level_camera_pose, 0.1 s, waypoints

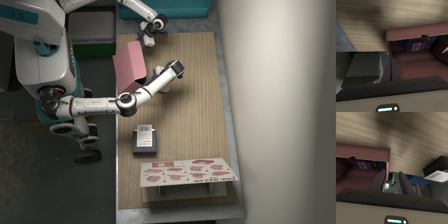R -65 1499 659, -61 79 -13, 17 -3 -98, 50. L -141 1479 902, -60 79 -13, 23 2 -97, 2. Base. Camera 1616, 4 94 35, 100 -4 0
R484875415439579487517497402050 L465870475440579487523502403002 B500500500

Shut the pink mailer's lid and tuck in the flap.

R479874406454589507514514402050 L465870475440579487523502403000
